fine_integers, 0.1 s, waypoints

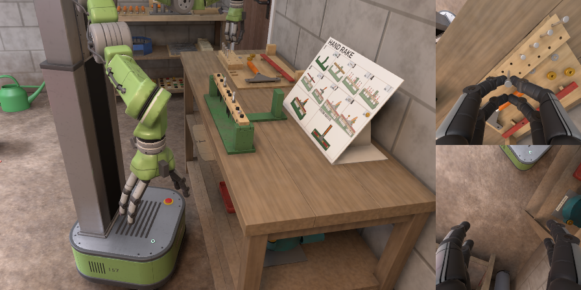R 308 -520 848, 0 0 -100, 67 74 0, 126, tips 18 -74 147, 18 74 147, -18 74 147, -18 -74 147. L 381 518 942, 1 1 -100, 42 91 1, 2, tips 18 9 146, 18 -9 146, -18 -6 146, -18 6 146. Base. Camera 516 -1111 1399, -10 84 -54, 99 14 4
30791,-52025,84776,-11229,-29326,-17,12610,1842,-7385,14667,1842,7367,14672,-1842,7367,14672,-1842,-7367,14672,38104,51752,94179,6744,30642,156,238,1837,901,14624,1842,-937,14641,-1842,-623,14578,-1842,596,14599,0,0,0

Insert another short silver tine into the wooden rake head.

30822,-52051,84753,-11257,-29350,76,12610,1842,-7381,14668,1842,7362,14674,-1842,7362,14674,-1842,-7362,14674,40328,44036,98262,6757,30676,17,0,1837,440,14440,1842,-206,14366,-1842,-110,14373,-1842,-8,14389,-66,-43,0
